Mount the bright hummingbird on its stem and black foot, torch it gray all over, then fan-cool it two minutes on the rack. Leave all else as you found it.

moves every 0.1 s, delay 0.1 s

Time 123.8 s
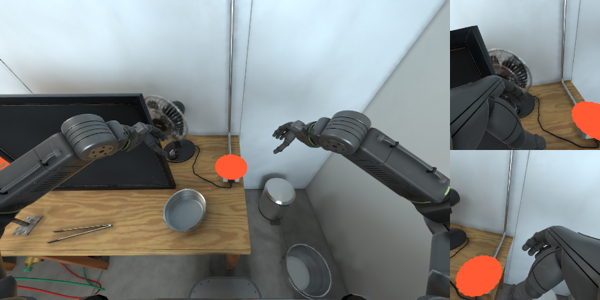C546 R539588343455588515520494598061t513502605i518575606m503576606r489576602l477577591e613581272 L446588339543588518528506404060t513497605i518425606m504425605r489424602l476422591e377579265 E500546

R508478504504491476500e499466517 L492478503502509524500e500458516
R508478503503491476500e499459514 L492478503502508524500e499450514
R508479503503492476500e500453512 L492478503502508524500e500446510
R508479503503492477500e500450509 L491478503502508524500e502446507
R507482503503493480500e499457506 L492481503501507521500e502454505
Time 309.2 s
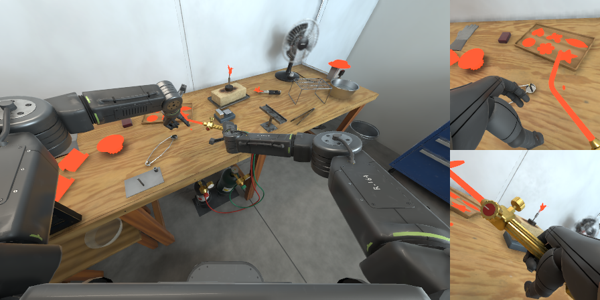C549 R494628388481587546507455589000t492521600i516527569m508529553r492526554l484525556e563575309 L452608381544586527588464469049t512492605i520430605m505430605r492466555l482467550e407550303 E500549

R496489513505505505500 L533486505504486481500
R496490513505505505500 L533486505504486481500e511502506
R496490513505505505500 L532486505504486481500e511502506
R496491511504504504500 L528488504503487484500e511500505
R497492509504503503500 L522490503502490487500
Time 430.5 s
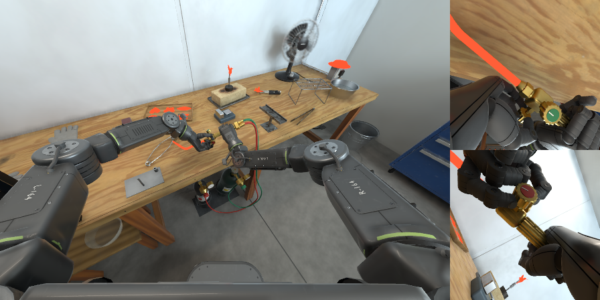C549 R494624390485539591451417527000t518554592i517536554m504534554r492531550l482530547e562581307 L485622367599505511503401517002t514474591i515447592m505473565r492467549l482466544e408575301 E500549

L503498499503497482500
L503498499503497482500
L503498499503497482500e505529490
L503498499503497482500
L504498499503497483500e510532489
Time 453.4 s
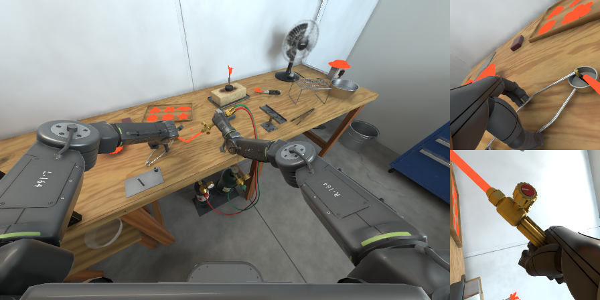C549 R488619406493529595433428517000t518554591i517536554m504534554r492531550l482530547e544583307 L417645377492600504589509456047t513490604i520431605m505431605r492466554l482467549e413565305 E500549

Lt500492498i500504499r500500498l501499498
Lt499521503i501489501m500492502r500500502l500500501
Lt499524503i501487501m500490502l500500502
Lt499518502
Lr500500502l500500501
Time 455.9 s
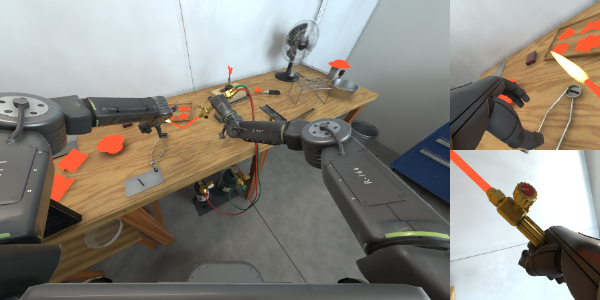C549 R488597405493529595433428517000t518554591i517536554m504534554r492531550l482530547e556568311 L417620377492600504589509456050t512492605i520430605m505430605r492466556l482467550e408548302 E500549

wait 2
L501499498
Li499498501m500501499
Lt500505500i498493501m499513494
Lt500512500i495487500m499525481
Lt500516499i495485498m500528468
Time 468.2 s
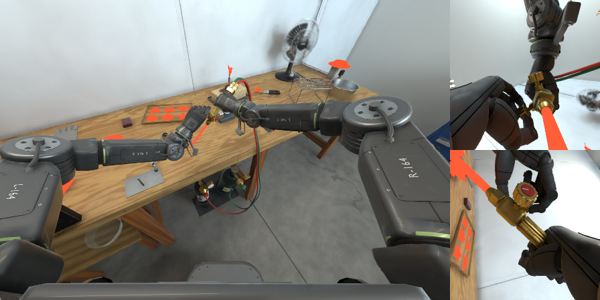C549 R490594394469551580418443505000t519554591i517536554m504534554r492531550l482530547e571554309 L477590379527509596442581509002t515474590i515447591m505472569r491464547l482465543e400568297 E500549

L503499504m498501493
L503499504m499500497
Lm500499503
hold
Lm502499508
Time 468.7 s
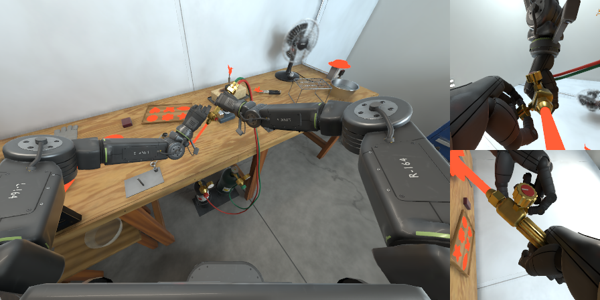C549 R490594394469552580418443506000t519554591i517536554m504534554r492531550l482529547e571554309 L478590380527509596442581509001t515474590i515447591m503473562r491464547l482465543e401568298 E500549

Lm503496511
Lm502496511
Lm501495511
Lm500497506
L501499501496497501500m499500499e502495502
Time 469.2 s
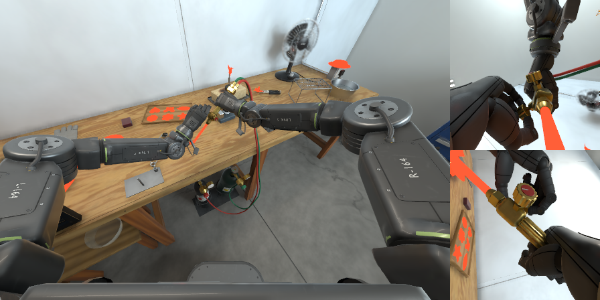C549 R490594394469552580418442506000t519554591i517536554m504534554r492531550l482529547e571554309 L478590380527509596442581509003t515474590i515447591m506469575r491464547l482465543e401568298 E500549

L501499501492494503500
L501499501489491504500
L501499500488490504500m500501498
L501499496487490504500m499501498
L501499496487490504500m499501496
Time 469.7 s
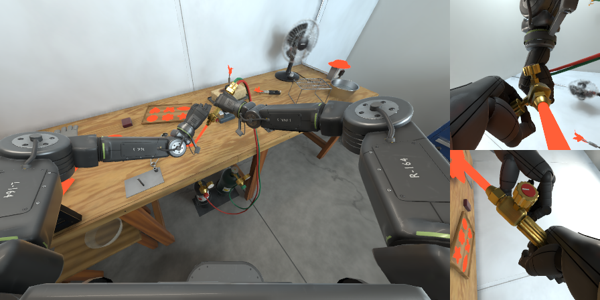C549 R489594393468552580418442505000t519554591i517536554m504534554r492531550l482530547e571554309 L478591381518520596439579495000t516466587i516456587m505470572r491464547l482465543e401566298 E500549

L501499496487490504500m498501495
Lm498501495
L502499496494496502500m498501496
L501498496m498501496
hold
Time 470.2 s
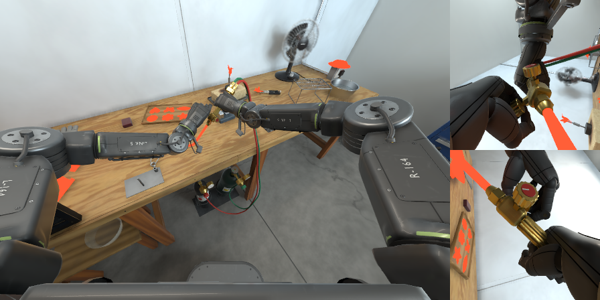C549 R489594393468552580419442505000t519554591i517536554m504534554r492531550l482530547e571554309 L477592381507533594437575478000t516465587i516456588m503471565r491464547l482465543e400563298 E500549

hold
hold
R500498497499500500500 L500499498
hold
R500498498
hold
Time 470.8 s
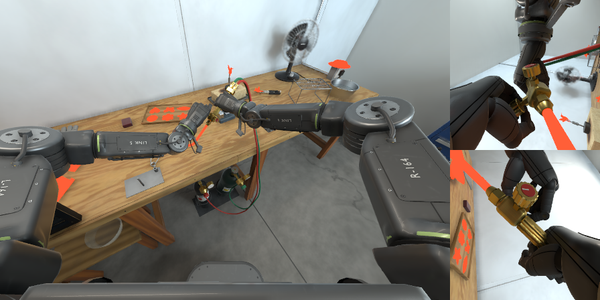C549 R489594393468552579419442505000t519554591i517537554m504534554r492531550l482530547e572554309 L477592381507534594437574478000t516465587i516456588m502472563r491464547l482465543e400563298 E500549

hold
Lt501494497i502507496m502497500r500502504l501501503
R500498499500500499500 Lt499511504i498489504m504490500r500503509l501502507
Lt498515503i497484504m503490500r500502508
Lt498518503i497482503m501492500
Lt499512502m500496500
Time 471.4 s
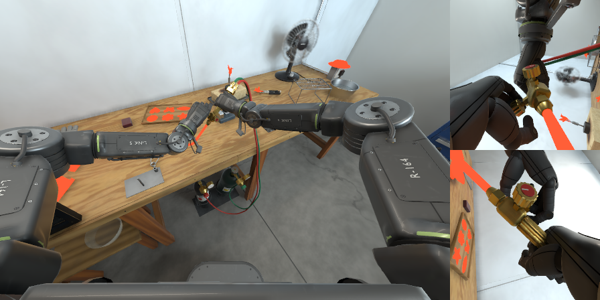C549 R489593393468551579419442504000t519554591i517537554m504534554r492531550l482530547e572554309 L477592381507534594437574478014t514478590i514441592m505462562r492466555l482467549e400563298 E500549

Lt499506500
L501499499m500498500
hold
R500498497
Lm500501500
hold
Lm500502500
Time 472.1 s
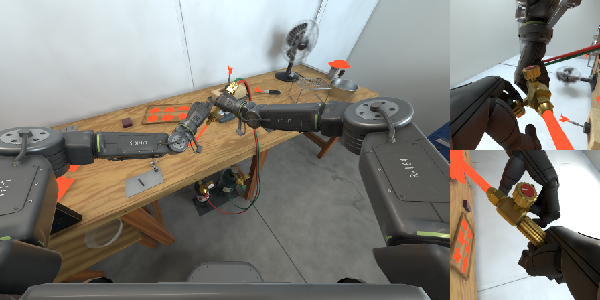C549 R489594393468551579418442504000t519554591i517537554m504534554r492531550l482530547e572554309 L477592381507534594437574478023t513484590i513437592m505460561r492466556l482467550e400563298 E500549

R500498498 Lm500502501
hold
Lm500502501
Lm500503501
L500498496
L500496493m500502500
L500494489
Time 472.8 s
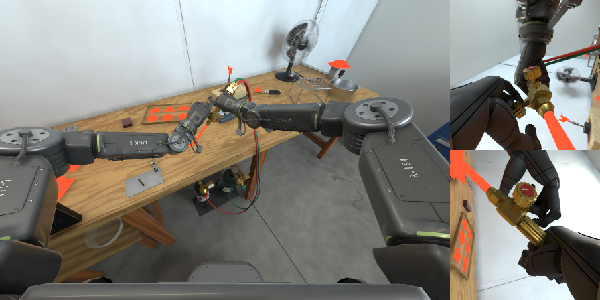C549 R489594393468551580418442504000t519554591i517536554m504534554r492531550l482530547e572554309 L477592381507534594437574478021t513484590i513437592m505464563r492466556l482467550e400563298 E500549

L499493488
L499494489
hold
Lm500499499
hold
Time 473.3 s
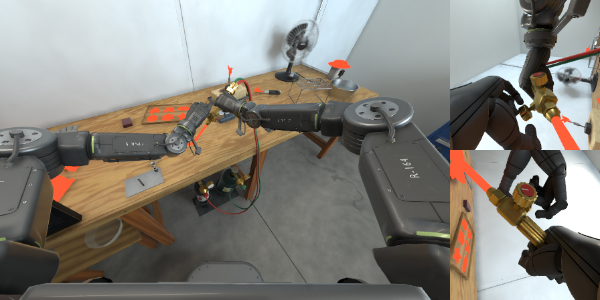C549 R489594393468551580418442504000t519554591i517537554m504535554r492531550l482530547e572554309 L477590378507534594437574478021t513484590i513437592m505465563r492466556l482467550e398562297 E500549

hold
L501500497503500501500t500499500i500501500
L502501495507500501500t501496500i501504499r500500499
L502502494512501501500t500498500i500502500r500500499
L502502494516503501500t500496499i500504499
L501502495518507499500t500501500i500499500r500500501e504513501
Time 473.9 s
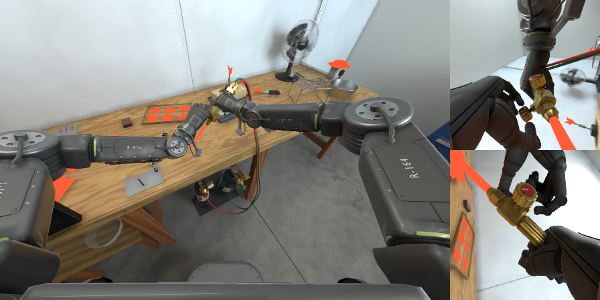C549 R489594393468551580418442504000t519554591i517537554m504535554r492531550l482530547e572554309 L477590377507525597436576485017t514481590i514440591m505464562r492466555l482467550e399565297 E500549

L500502497517510498500
L500501499515511497500
L500501499512510498500
hold
hold
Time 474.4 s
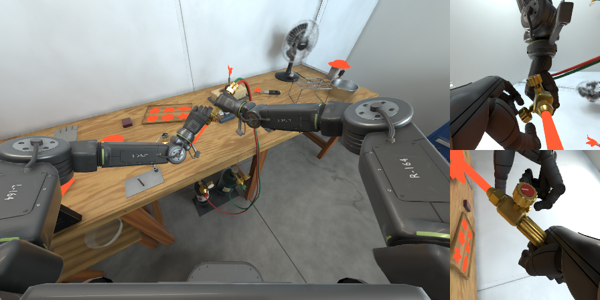C549 R489594393468551580418442504000t519554591i517537554m504535554r492531550l482530547e572554309 L478590376519507598437578506019t514483590i514439591m505464562r492466556l482467550e400568297 E500549

hold
hold
hold
L501499502
L502499504
L502499504
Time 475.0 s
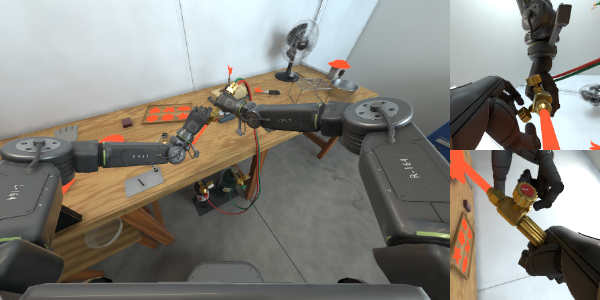C549 R489594393468551580418442504000t519554591i517537554m504535554r492531550l482530547e572554309 L478590377521505598438578509019t514483590i514439591m505464562r492466556l482467550e400569297 E500549

hold
hold
Lm500499501
hold
Lm500499502
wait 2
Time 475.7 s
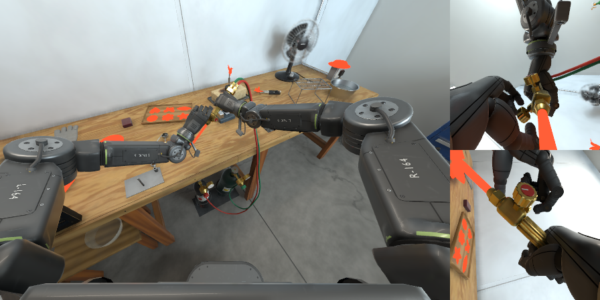C549 R489594393468551580418442505000t519554591i517537554m504534554r492531550l482529547e572554309 L478590378521505598438578509019t514483590i514439591m505463562r492466556l482467550e401569298 E500549

Lt500495500i500505500m500500501
hold
hold
Li501504500
Lt501499500i501504500
Lt501498500i501504500
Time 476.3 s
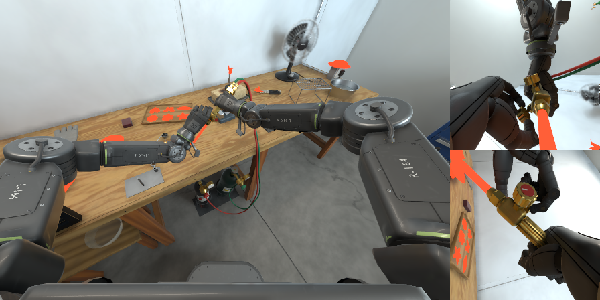C549 R489594393468551580418442505000t519554591i517537554m504534554r492531550l482529547e572554309 L478590378520505598438578509011t514477590i515445591m505463562r492466556l482467550e401569298 E500549

Lt501497500i500499500
Lt500498500
Lt500493497i501508496m500500499r500500498
Lt502485493i503516492m500500497l500500498
Lt502480489i504520488r500500497
Lm500500497l500500498
Lt503483491i500516491m500500498r500500498l500500498
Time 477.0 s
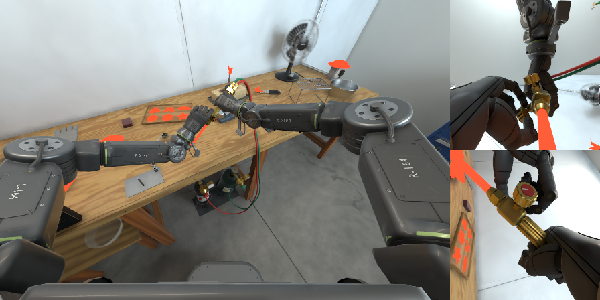C549 R489594393468551580419442505000t519554591i517537554m504535554r492531550l482529547e572554309 L478591378520505598438578509004t514473589i519451590m506463559r492466554l482467548e401569298 E500549

Lt504486493i501512493m500500498r500500498
Lt505484492i502514492m500500498r500500498l501500498
Lt505482490i503516490m500500498r500500498
Lt504482489i502517489m500500498r500500498l500499498
Lm500500498r500500498l500500498
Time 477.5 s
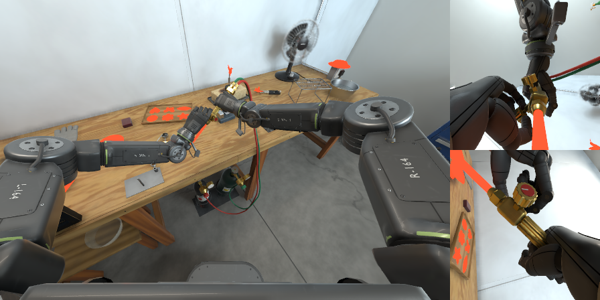C549 R489593393468552579419442505000t519554591i517537554m504535554r492531550l482529547e572554309 L478591378521505598437578509002t512472589i516451590m506463555r492467550l483467545e401569298 E500549

Lm500500498r500499498l500500498
Lm499503503l500500499
hold
Lm499503504
Lm500503504
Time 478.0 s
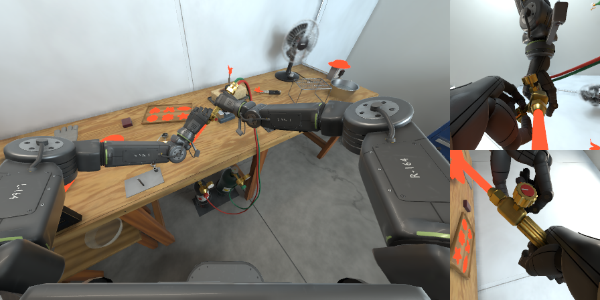C549 R489594393468552579419442505000t519554591i517537554m504535554r492531550l482529547e572554309 L478591378521505598438578509000t513472589i517452590m505466557r492466548l482466543e401569298 E500549

Lm500503504
Lm500502504
hold
hold
hold
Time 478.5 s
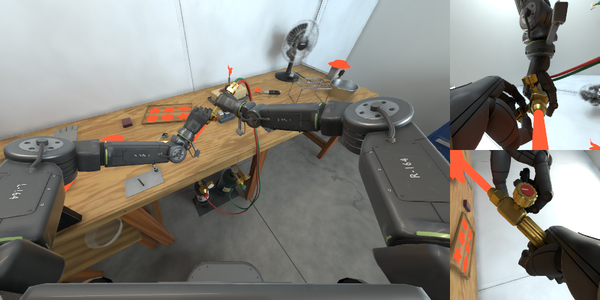C549 R489594393468552579419442505000t519554591i517537554m504535554r492531550l482529547e572554309 L478591378521505598438578509000t513472590i517452591m505469560r492466548l482466543e401569298 E500549

Lm500501506
Lm501500507
Lm501499508
Lm500498509
Lm499497510
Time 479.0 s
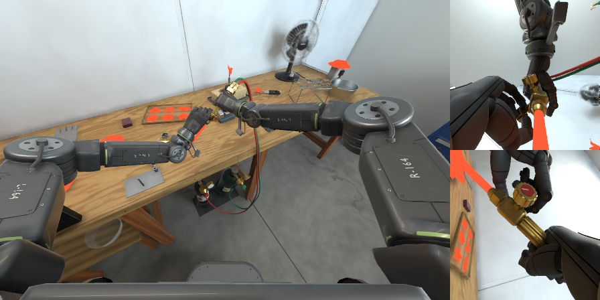C549 R489594393468552579419442505000t519554591i517537554m504535554r492531550l482529547e572554309 L478591378521505598438578509000t513472590i517452591m506471562r492466548l482466543e401569298 E500549

Lm499496510
Lt502490495i501509494m500498504
Lt500501500i500501500m501499500
Li500499500
Lt500501500i500498500
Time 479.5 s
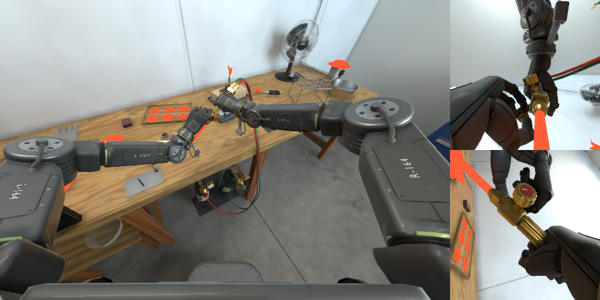C549 R489594393468552579419442505000t519554591i517537554m504535554r492531550l482529547e572554309 L478590378520505598438578509000t513473591i517451592m506470562r492466548l482466543e401569298 E500549

Lt500501499i499498499
Lt500502499i499497500
Lt500508499i498490500m499498500r500500502l500500502
Lt501512501i498486500m499496502r500499504l500501503
Lt501506501i497486500m499496501r500500504
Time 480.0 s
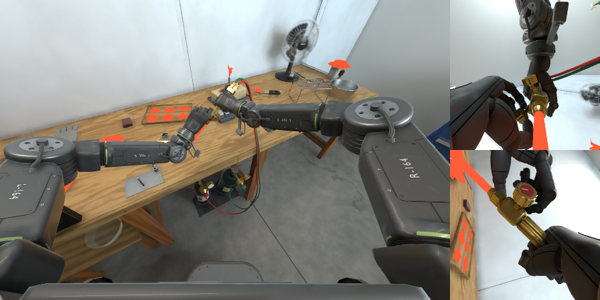C549 R489594393468552579419442505000t519554591i517537554m504535554r492531550l482529547e572554309 L478590378520505598438578509010t512479590i516444591m505469561r492466549l482466544e401569298 E500549

Li498495500m500496501l500501504
Li499501500m500496501r500500502
Lt500499500i500503500m500496501l500499502
L500499498m500496502r500500502l501500501
L500499497i500501500m500497502l501500501
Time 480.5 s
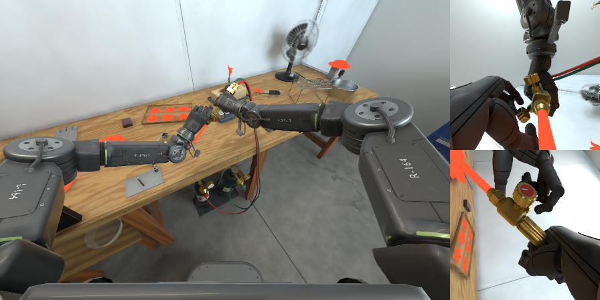C549 R489594393468552579418442505000t519554591i517537554m504535554r492531550l482529547e572554309 L478590378520505598438578509020t513483591i514438591m505463561r492465554l482467549e401569298 E500549

L500499495i500501500
L500499494m500499501r500501501
L499499494m500499501
Lm500502500
Lm500503499
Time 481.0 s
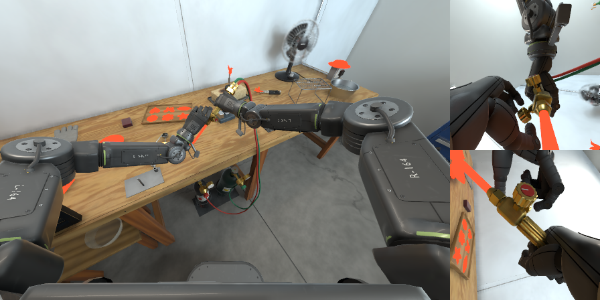C549 R489594393468551579418442504000t519554591i517537554m504535554r492531550l482529547e572554309 L478590376520505598438578509021t513483591i514439591m505460563r492466555l482467550e400569297 E500549

hold
hold
L501499498503497498500
L501500498506493497500
L501500498509490496500
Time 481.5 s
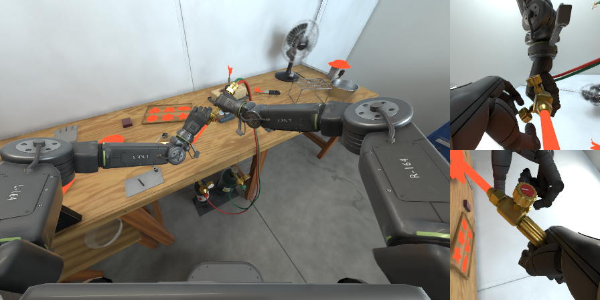C549 R489594393468551580418442504000t519554591i517537554m504535554r492531550l482529547e572554309 L478590376519504598438578509019t513483591i514439591m505463562r492467555l482467550e400569297 E500549

L500500498510489496500
L500500498508491497500
hold
hold
L500499499
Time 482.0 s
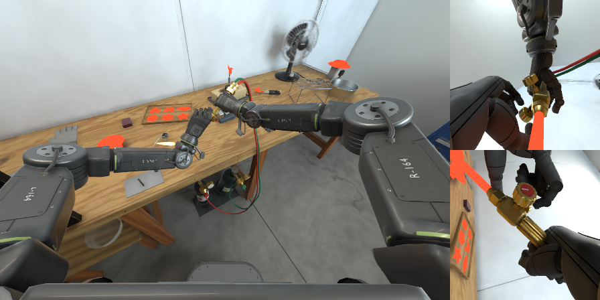C549 R489594393468551580418442504000t519554591i517537554m504535554r492531550l482529547e572554309 L477590376508494599440580510019t513483591i514439591m505463562r492467555l482467550e404574298 E500549

hold
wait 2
L500498502
L500498504
L501498505
hold
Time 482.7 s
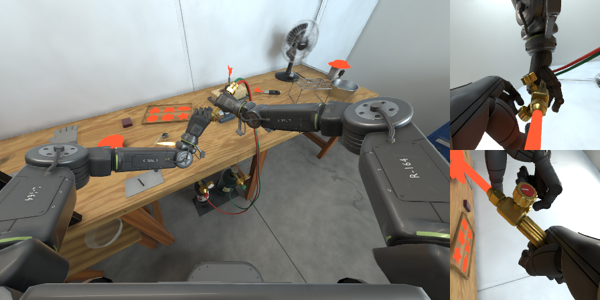C549 R489594393468551580418442504000t519554591i517537554m504535554r492531550l482529547e572554309 L477590377508493599440580510019t513483591i514439591m505463562r492467555l482467550e404575298 E500549

hold
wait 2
Lt501495500i500505500
hold
Li501505500
Li501505500
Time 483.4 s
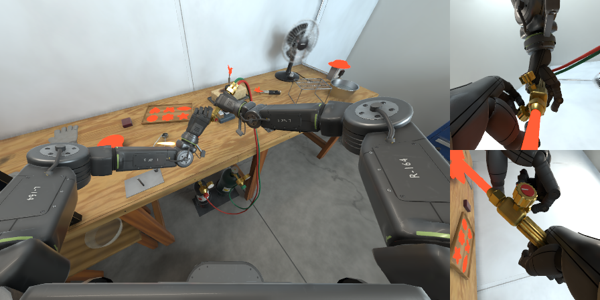C549 R489594393468551580418442505000t519554591i517537554m504535554r492531550l482529547e572554309 L477590378508493599440580510014t514479591i514442591m505463562r492467555l482467550e405575299 E500549

Lt500499500i500503500
Lt500498500i499499500
R500497497499500500500 Lt500497500
Lt500496500i500499500
hold
R500498497 Lt500501499i500501499
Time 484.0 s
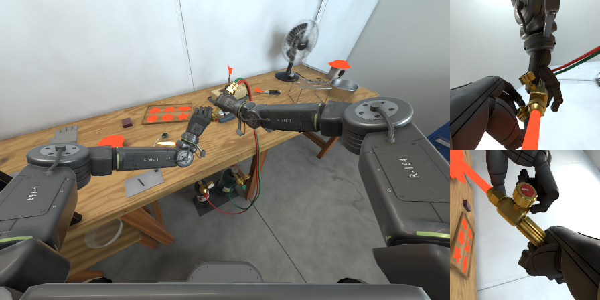C549 R489594393468552580419442505000t519554591i517537554m504535554r492531550l482529547e572554309 L477590378508493599440580510009t514475591i514443592m505463562r492467555l482467550e405575299 E500549

Lt501493496i502509496m500500499r500500499l500500499
Lt502485491i503517491m500500497r500500497l500500498
Lt503480488i504520488
Lt503481490i504519489m500500497r500500497l501500498
L500499498t503481490m500500497l501500498
Lr500500498
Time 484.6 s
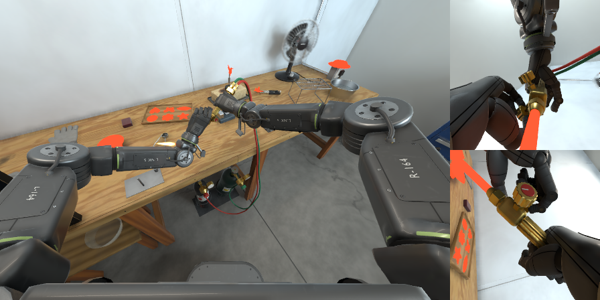C549 R489594393468552579418442505000t519554591i517537554m504535554r492531550l482529547e572554309 L477590378508493599440580510006t515473589i515446591m505463559r492467552l482467548e405575299 E500549

Lm500500497r500500498l500500498
Lr500500498l500500498
hold
Li504520488m500500498r499499498l500499499
hold
Lm500503504
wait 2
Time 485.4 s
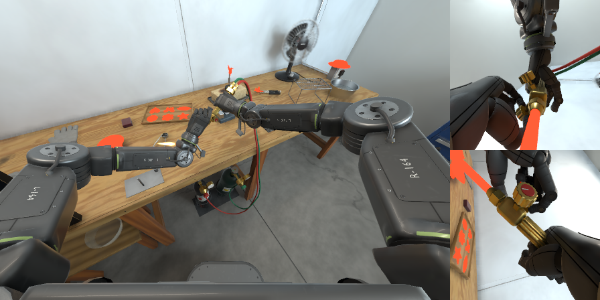C549 R489594393468552579418442505000t519554591i517537554m504535554r492531550l482529547e572554309 L477590378508493599440580510005t515473590i515446591m505464554r491466548l482466544e405575299 E500549

Lm500503504
hold
Lm500503504
hold
Lm499502505
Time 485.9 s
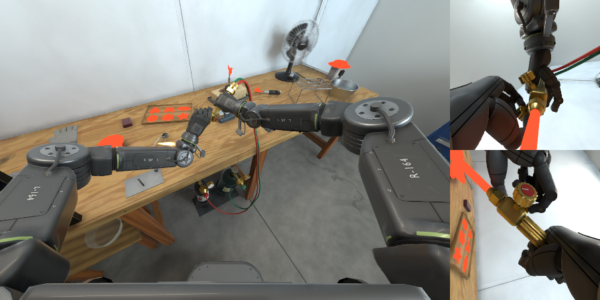C549 R489594393468552579418442505000t519554591i517537554m504535554r492531550l482529547e572554309 L477590378508493599440580510002t515473590i515446591m505469561r491466548l482466544e405575299 E500549

Lm499501505
Lm499501506
Lm500500507
Lm500499508
Lm501498509
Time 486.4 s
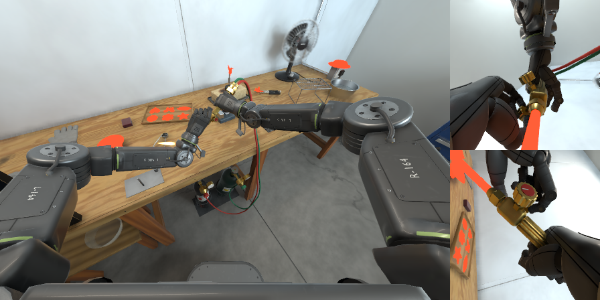C549 R489594393468552579419442505000t519554591i517537554m504535554r492531550l482529547e572554309 L477590378508493599440580510001t515473590i515446592m504473565r491466548l482466544e405575299 E500549

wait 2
L500499501
L501499503
L501498505
L501498505
L501498504
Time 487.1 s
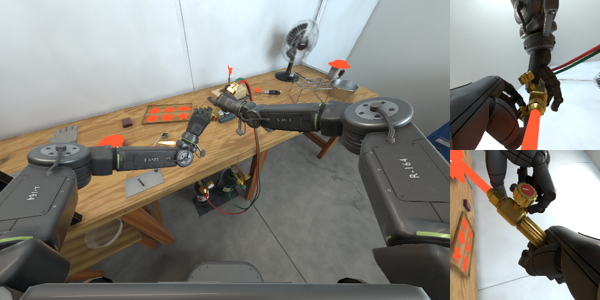C549 R490594393468552579419442505000t519554591i517536554m504534554r492531550l482529547e572554309 L477590378508493599440580510001t515473591i515446592m505473566r491466548l482466544e405575299 E500549

hold
hold
hold
hold
L502499500496497501500
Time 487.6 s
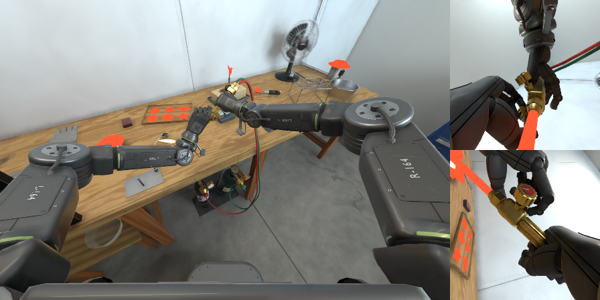C549 R490594393468552579419442505000t519554591i517537554m504534554r492531550l482529546e572554309 L477590379508493599440580510001t515473591i515446592m505473566r491466548l482466544e405575299 E500549

L502499500492494502500e501496502
L502499500488491503500
L501499500487489503500
L501499500486489503500
L501499500486489503500
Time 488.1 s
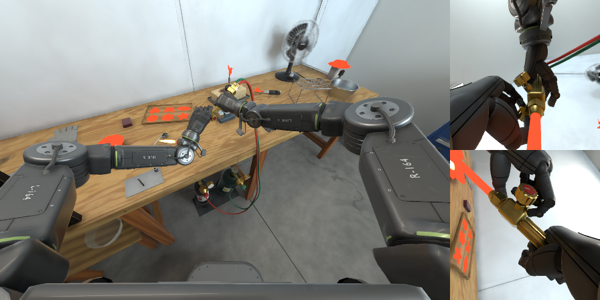C549 R490594393468552579419442505000t519554591i517537554m504534554r492531549l482529546e572554309 L477590379501502600438579499001t516473591i515446592m505473566r491466548l482466544e404573299 E500549

L501499500486489503500
L501500499486489503500
L501500499486489503500m499499499e506490506
L501500499487490503500m499498498
L501500499490492503500m498498497
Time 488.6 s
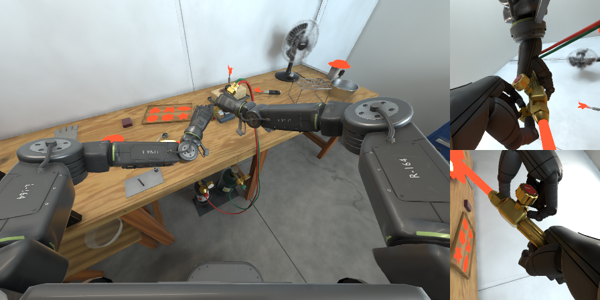C549 R490594393468552579418442505000t519554591i517537554m504534554r492531549l482529546e572554309 L476591379487519597438575477002t516474592i515446591m505472568r491466548l482466544e404571299 E500549

hold
hold
Lm501501502
hold
hold
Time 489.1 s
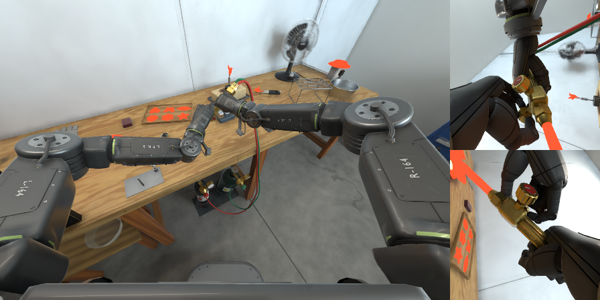C549 R489594393468552579418443505000t519554591i517537554m504534554r492531549l482529546e572554309 L476591379480527594438571466003t516475592i515447591m504471566r491466548l482466544e405568301 E500549

L500499498t501489494i502510495m500500501
L501499496t500499500i500501500m499499500
L501499495t500501500i500499500
L501499494t500501500i500498500
L501498494t500502500i500498500
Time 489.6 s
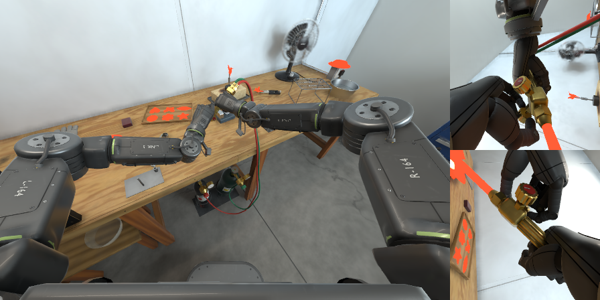C549 R489594393468552579418442504000t519554591i517537554m504534554r492531549l482530546e572554309 L477591379480527594438570466006t516476592i515445591m503471566r491466548l482466544e405568301 E500549

L501497493t500503500i500498500m500500499
L501497493t499506499i499494500m501497499r500500503l500500501
L501497494m501495498
L501498495t498503499i499497500m501495498l500501504
Lt499501499m501496498r500499503
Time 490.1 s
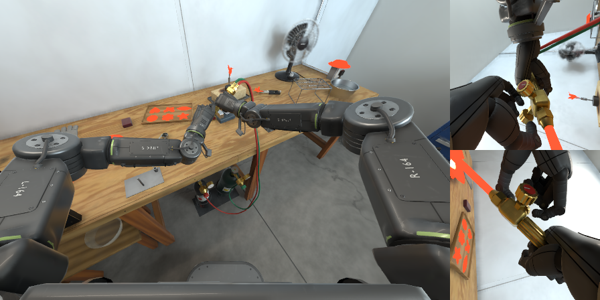C549 R489593393468552579419442505000t519554591i517537554m504534554r492531549l482530546e572554309 L477590377479527594438570466016t515482591i514439591m504467564r492466551l482466545e405568300 E500549

Lr500500503l500500502
Lr500500503l500500501
Ll500500501
hold
Lr500500501l501500501
Ll501500501
hold
L500499499501503498500l500500501
L499499499502506497500
